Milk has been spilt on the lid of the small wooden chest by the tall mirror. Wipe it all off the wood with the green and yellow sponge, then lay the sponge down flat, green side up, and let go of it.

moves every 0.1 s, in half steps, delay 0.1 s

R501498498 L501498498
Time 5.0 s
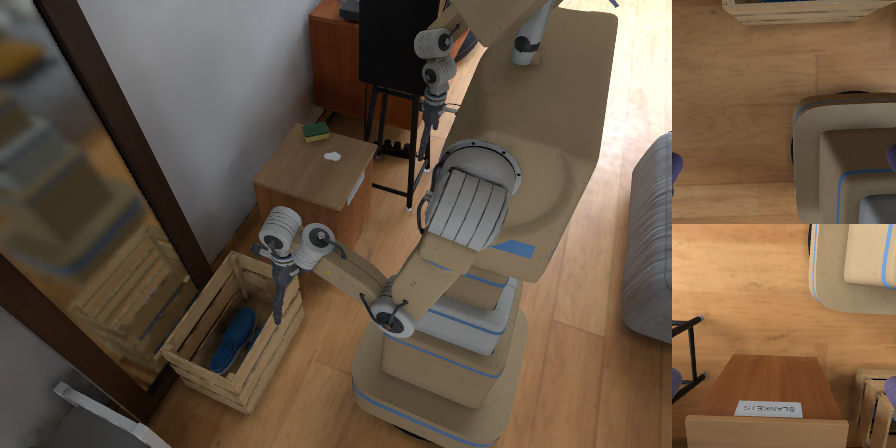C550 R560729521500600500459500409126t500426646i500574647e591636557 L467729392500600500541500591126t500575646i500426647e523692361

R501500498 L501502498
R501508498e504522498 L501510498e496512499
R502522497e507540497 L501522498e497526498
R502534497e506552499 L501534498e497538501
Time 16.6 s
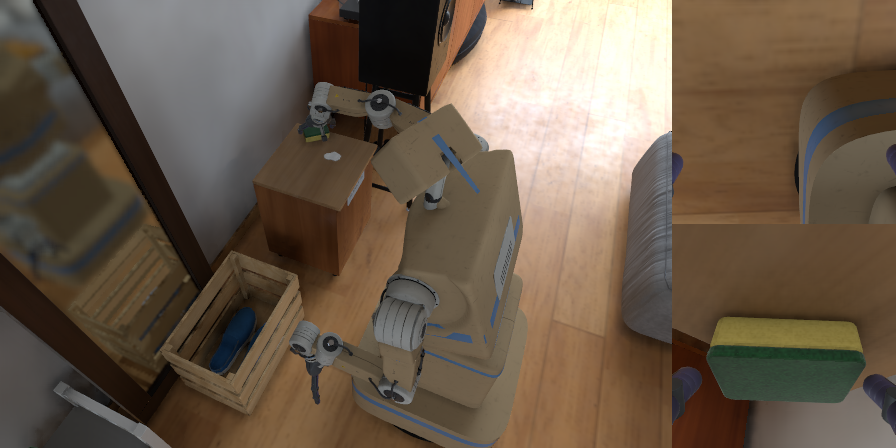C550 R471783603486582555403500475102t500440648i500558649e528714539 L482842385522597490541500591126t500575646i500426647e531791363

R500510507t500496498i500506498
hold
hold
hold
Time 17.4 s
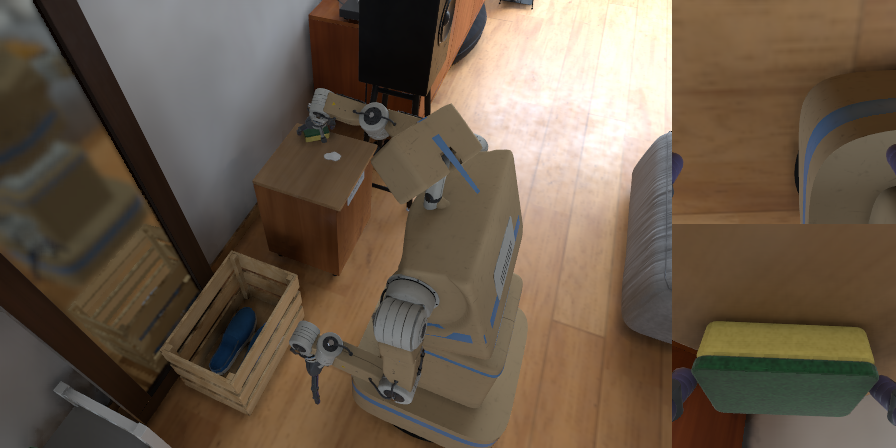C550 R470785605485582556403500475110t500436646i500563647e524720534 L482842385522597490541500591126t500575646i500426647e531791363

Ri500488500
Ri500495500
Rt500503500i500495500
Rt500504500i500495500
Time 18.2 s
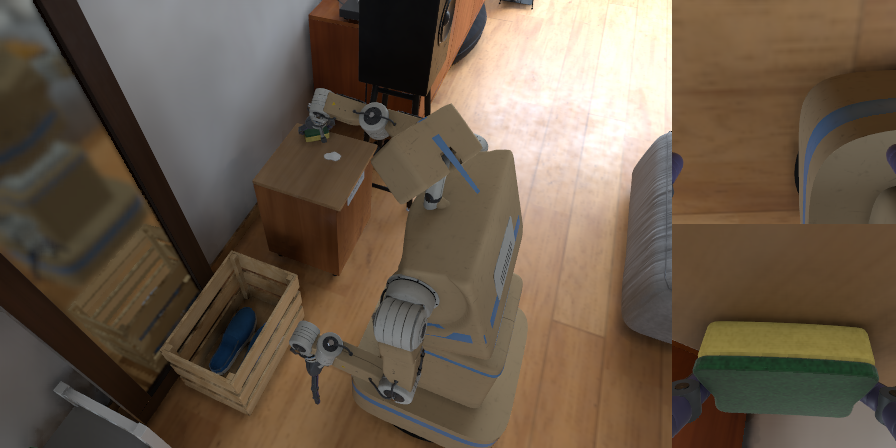C550 R470785605485582556403500475085t500449646i500551646e524720534 L482842385522597490541500591126t500575646i500426647e531791363

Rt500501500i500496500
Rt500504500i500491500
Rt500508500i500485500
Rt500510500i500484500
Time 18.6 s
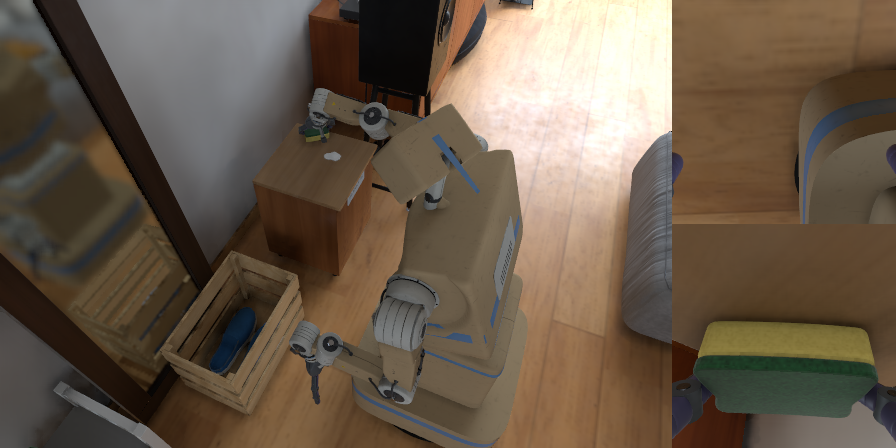C550 R470785605485582556403500475081t500450646i500548646e524720534 L482842385522597490541500591126t500575646i500426647e531791363

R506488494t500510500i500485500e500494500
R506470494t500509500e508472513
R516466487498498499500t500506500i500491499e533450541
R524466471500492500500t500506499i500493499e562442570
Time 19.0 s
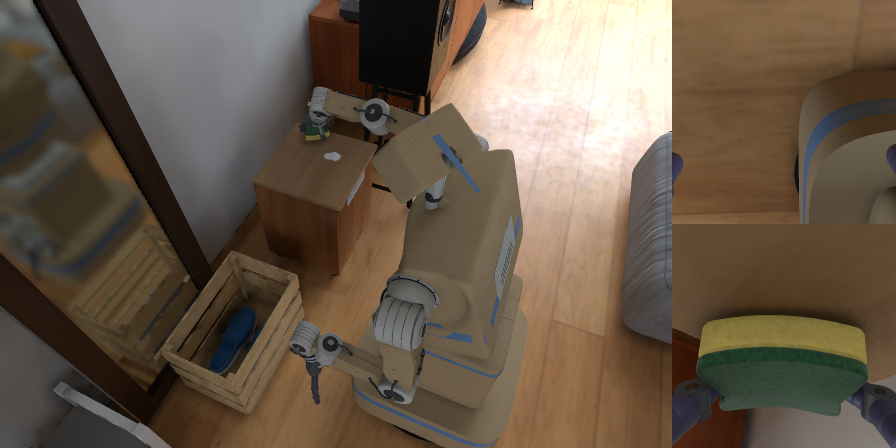C550 R471782605486582556403500475068t500456646i500541647e525717535 L482842385522597490541500591126t500575646i500426647e531790363

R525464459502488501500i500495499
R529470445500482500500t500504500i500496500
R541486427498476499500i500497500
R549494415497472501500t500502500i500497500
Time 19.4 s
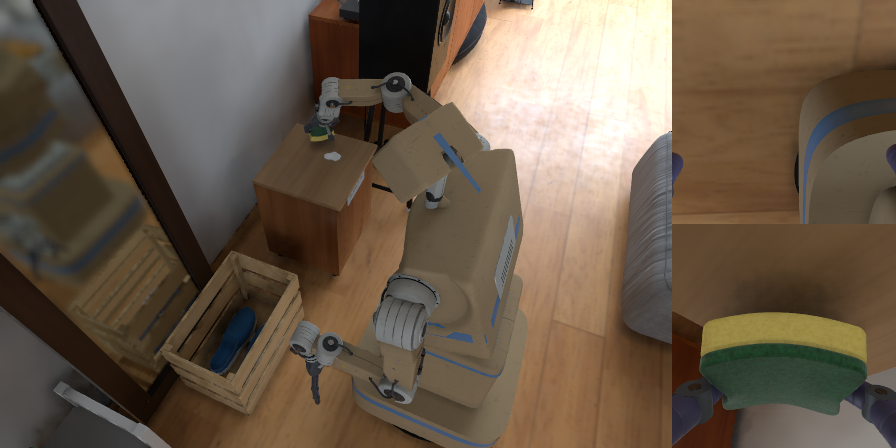C550 R476777596480581554406501465068t500456646i500541647e539706549 L482842385522597490541500591126t500575646i500426647e531790363

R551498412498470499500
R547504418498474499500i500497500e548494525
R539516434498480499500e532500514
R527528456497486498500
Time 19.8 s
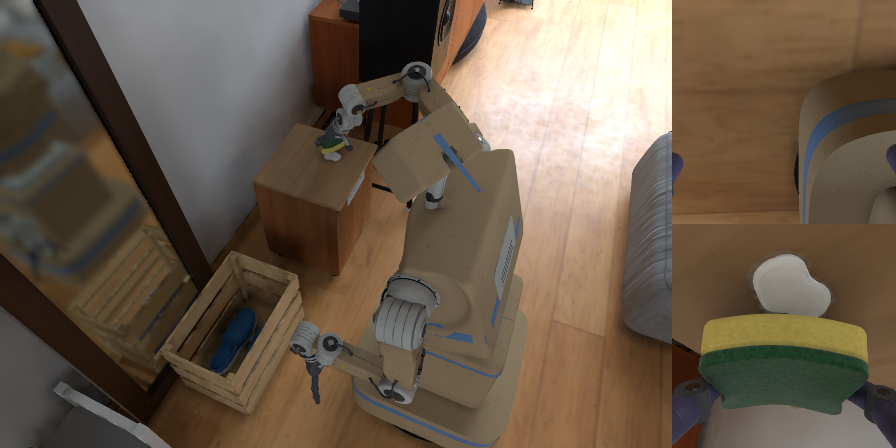C550 R485777578469581550415500447071t500455646i500543647e554703558 L482842385522597490541500591126t500575646i500426647e531790363

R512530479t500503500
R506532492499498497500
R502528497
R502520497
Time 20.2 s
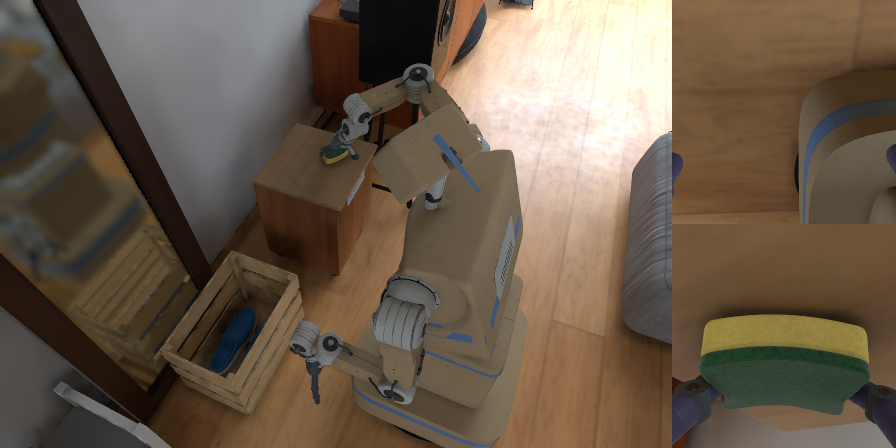C550 R488784575468582548417500444072t500455646i500544647e556706559 L482842385522597490541500591126t500575646i500426647e531791363

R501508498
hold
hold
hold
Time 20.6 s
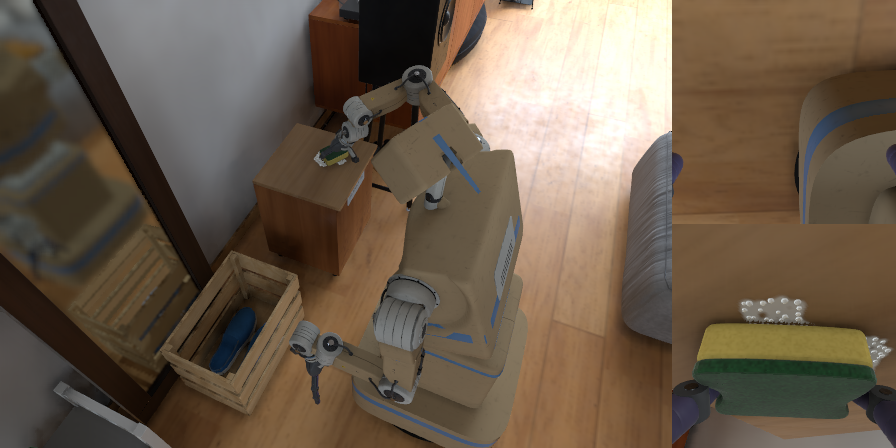C550 R488786574468582548417501444074t500454646i500545647e556707559 L482842385522597490541500591126t500575646i500426647e531791363

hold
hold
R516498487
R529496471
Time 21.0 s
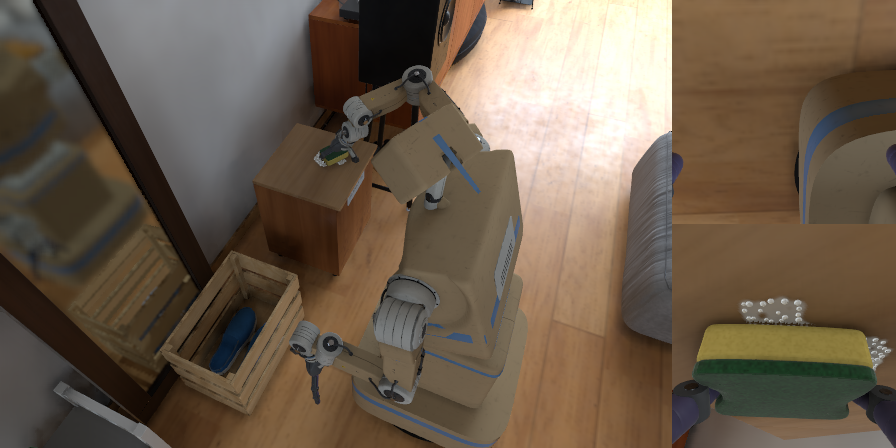C550 R488786574468582548417500444074t500454646i500545647e556707559 L482842385522597490541500591126t500575646i500426647e531791363

R531496453e496488499
R519498446e477478487
R489498462e464482481 Le496500502
R462498485498500499500e459494478
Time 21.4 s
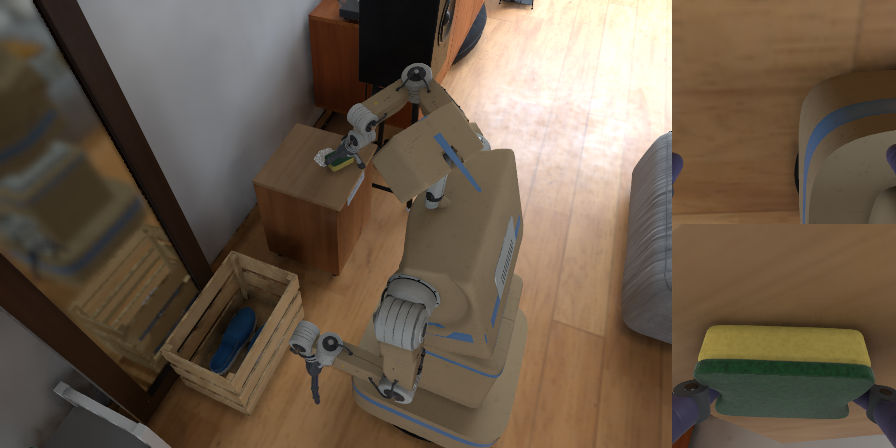C550 R492786565467582548418500443074t500454646i500545647e555705559 L482842385522597490541500591126t500575646i500426647e531790363

R451500516
R450492536 L500494500500500500500
R458496549 L501498498
R466496554
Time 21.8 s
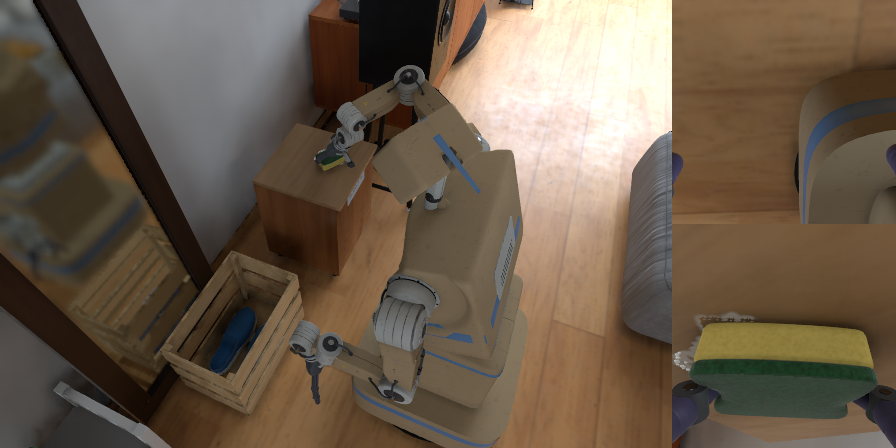C550 R483786570468582547417501444074t500454646i500544647e549705555 L482842385522597490541500591126t500575646i500426647e531791363

R477496559 L500498500
R490498563
R514498555
R538498540
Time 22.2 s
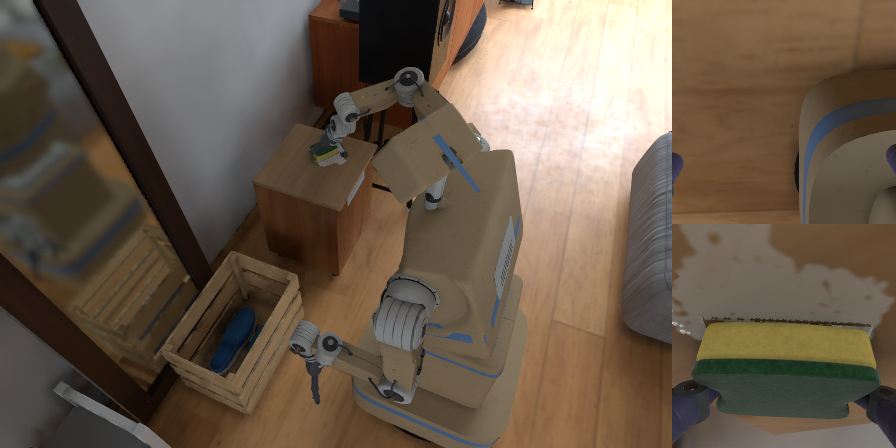C550 R479786582468582547417500444074t500454646i500545647e549706556 L482842385522597490541500591126t500575646i500426647e531791363

R553496511
R557496483
R556496463
R548498453
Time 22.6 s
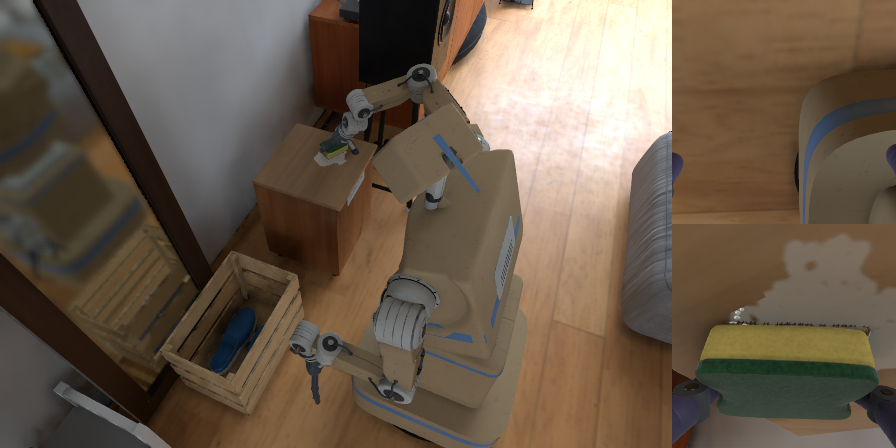C550 R489786583468582547418500443074t500455646i500545647e559707560 L482842385522597490541500591126t500575646i500426647e531791363

R537498445
R529498438e486484496
R517498435e467478488
R504496433
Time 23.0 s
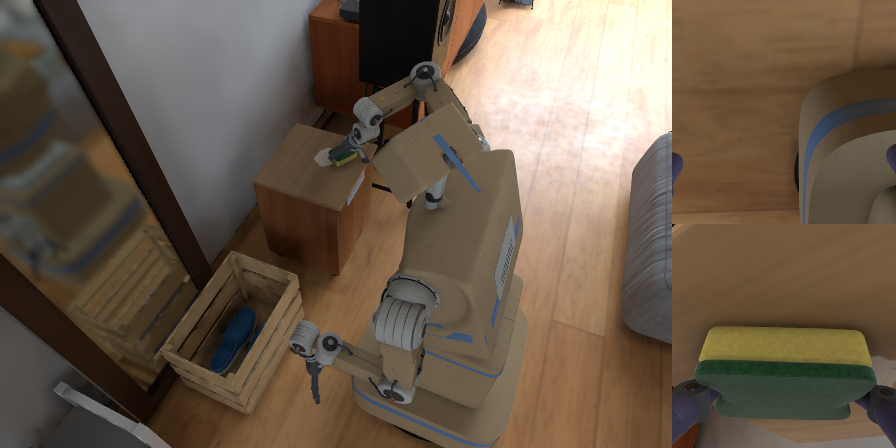C550 R497786571467582547418500443074t500455646i500545647e562706561 L482842385522597490541500591126t500575646i500426647e531791363

R488498435
R475498436e431482464
R470498437e429476455
R469496438e434474451
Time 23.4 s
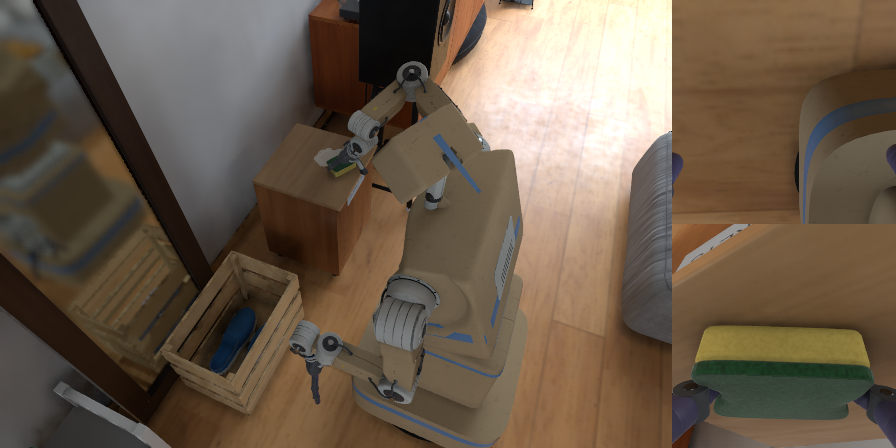C550 R493786558468582547418500443074t500454646i500545647e551702556 L482842385522597490541500591126t500575646i500426647e531791363

R469496438e434478447
R472498441e444486451
R477498448e453484452
R482494459e466484461
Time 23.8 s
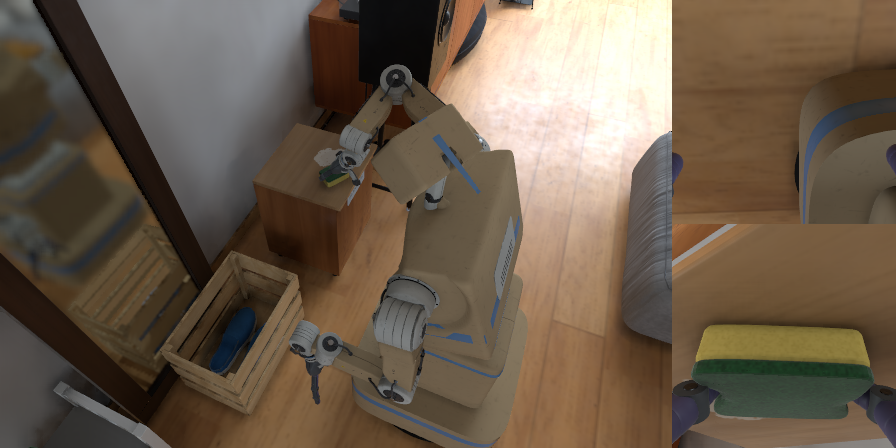C550 R487786546468582547417500444074t500454646i500545647e538697545 L482842385522597490541500591126t500575646i500426647e531791363

R489494476e479490474
hold
hold
hold
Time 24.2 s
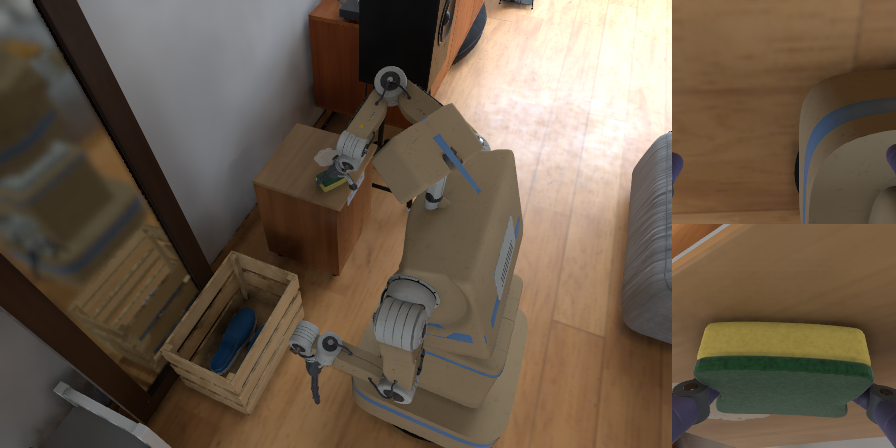C550 R485786542468582547417500444074t500454646i500545647e533694539 L482842385522597490541500591126t500575646i500426647e531790363

hold
hold
R500498500
hold
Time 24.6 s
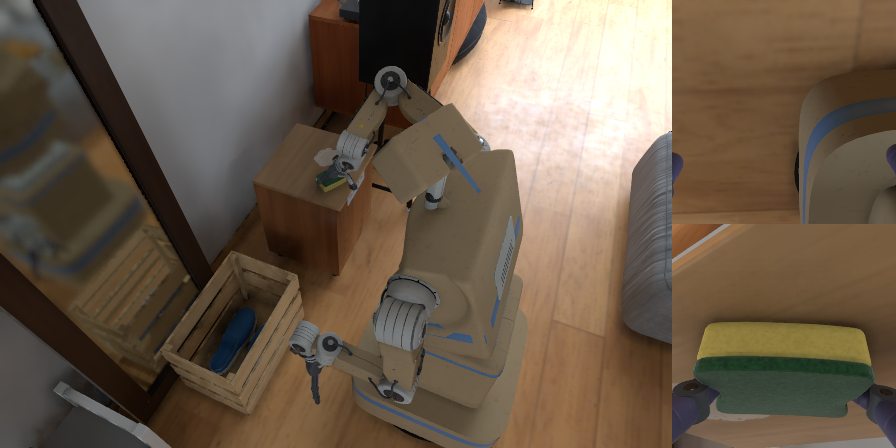C550 R485786542468582547418500443074t500454646i500545647e533694540 L482842385522597490541500591126t500575646i500426647e531790363

hold
hold
Rt500502500i500497500
Rt500494501i500506501
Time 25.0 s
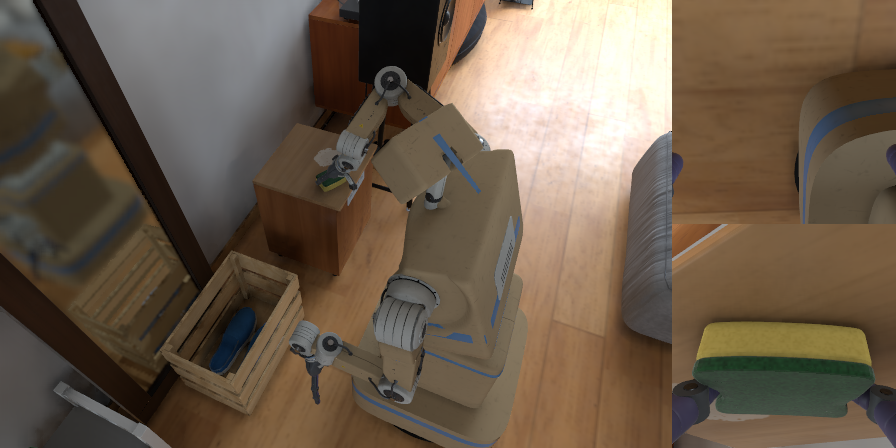C550 R485786542468582547418500443074t500454646i500545647e533694540 L482842385522597490541500591126t500575646i500426647e531790363

Rt500485500i500516500
Rt500485500i500517499
Rt500485499i500515499
R502496501t500492499i500507499
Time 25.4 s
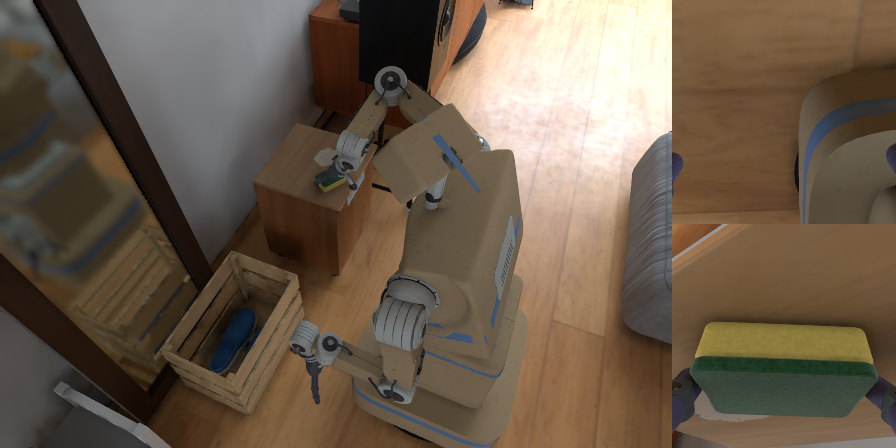C550 R485786542468582547418500443105t500439646i500560647e533694540 L482842385522597490541500591126t500575646i500426647e531790363

Rt500497500
Rt500501500
hold
hold
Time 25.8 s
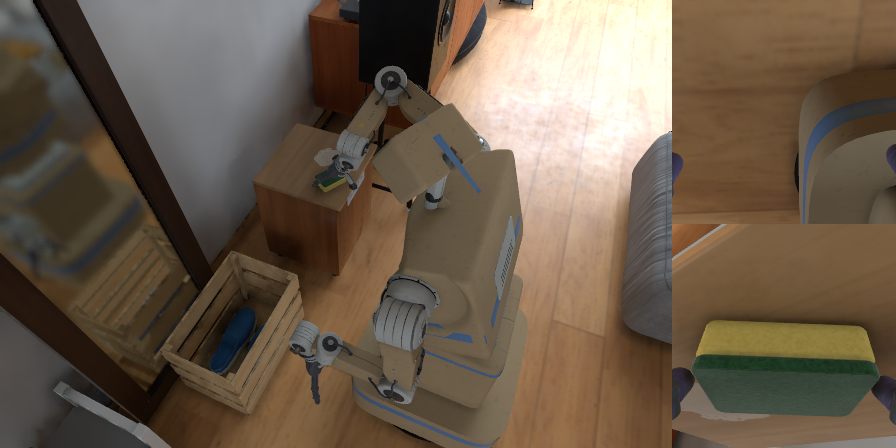C550 R485786542468582547418500443114t500434646i500565646e533694540 L482842385522597490541500591126t500575646i500426647e531790363

R502488497
R506474492
R510454485e506464484
R515436481e514438476
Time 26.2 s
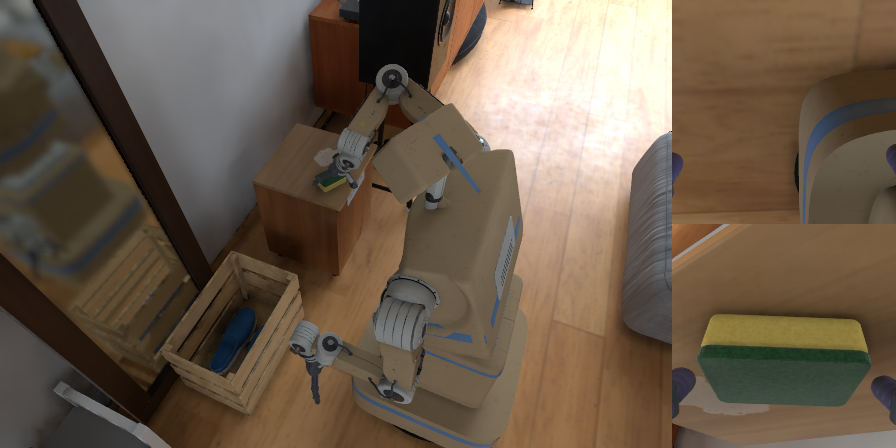C550 R486782541468582547418500443114t500435646i500565646e534693540 L482842385522597490541500591126t500575646i500426647e531790363

R517422478e520432473
R517416475e528426468
R517420475e530434469
R517422475e531444475
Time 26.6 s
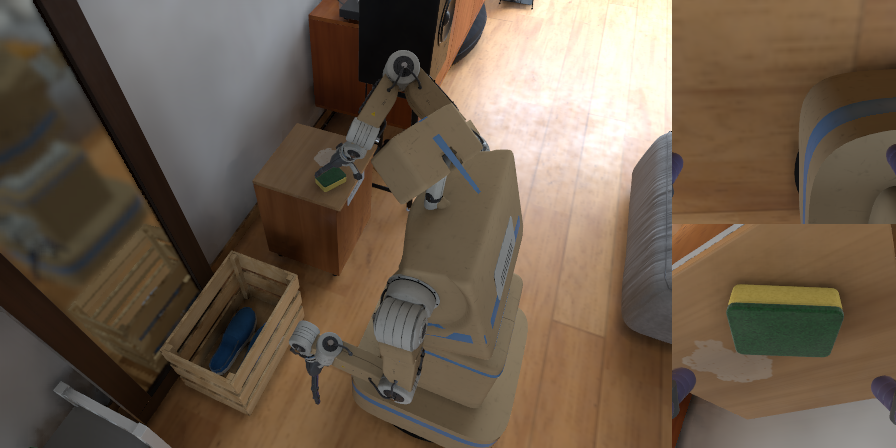C550 R489767536467582547418500443114t500435646i500565646e539679534 L482842385522597490541500591126t500575646i500426647e531791363

R513434480
R512452486
R507470493
hold
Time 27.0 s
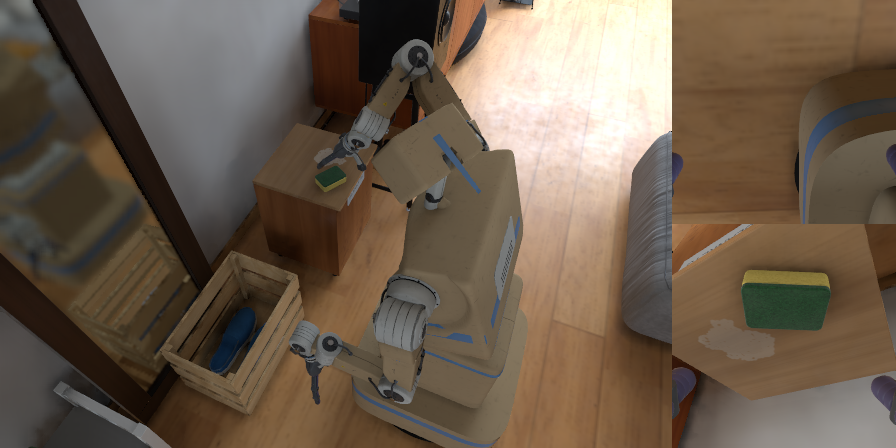C550 R492755533468582547418500443114t500435646i500565646e545669531 L482842385522597490541500591126t500575646i500426647e531790363

R501496498
hold
hold
hold
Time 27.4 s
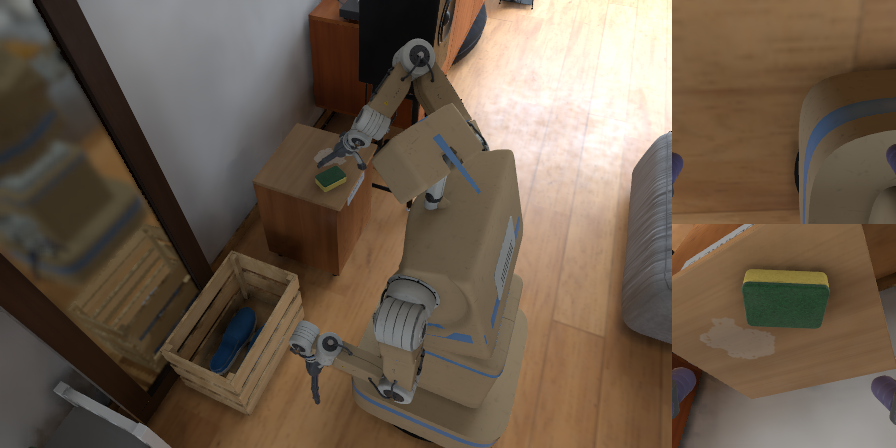C550 R492754532468582547418500443114t500435646i500565646e546668530 L482842385522597490541500591126t500575646i500426647e531791363

hold
hold
hold
hold
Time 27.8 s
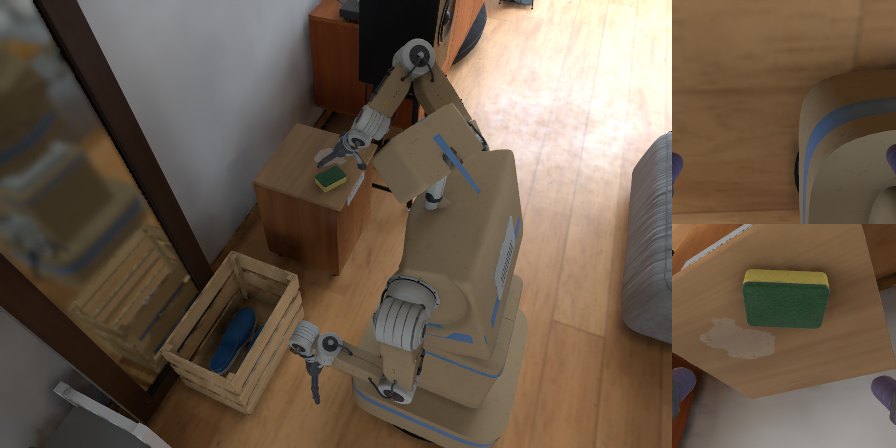C550 R492754532468582547417500443114t500435646i500565646e546668530 L482842385522597490541500591126t500575646i500426647e531791363

hold
hold
hold
hold
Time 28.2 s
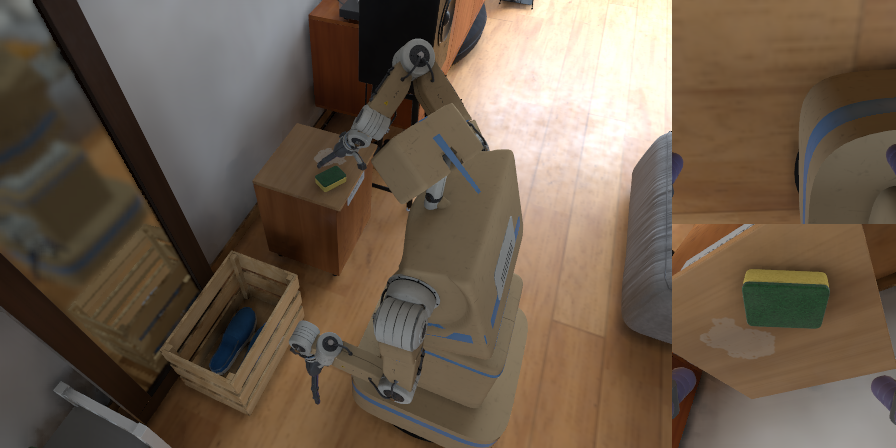C550 R492754532468582547418500443114t500435646i500565646e546668530 L482842385522597490541500591126t500575646i500426647e531791363

hold
hold
hold
hold
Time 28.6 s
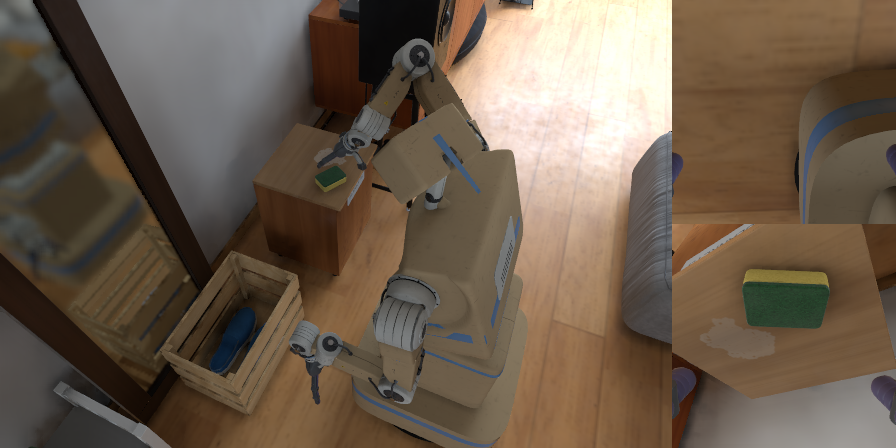C550 R492754532468582547418500443114t500435646i500565646e546668530 L482842385522597490541500591126t500575646i500426647e531791363

done
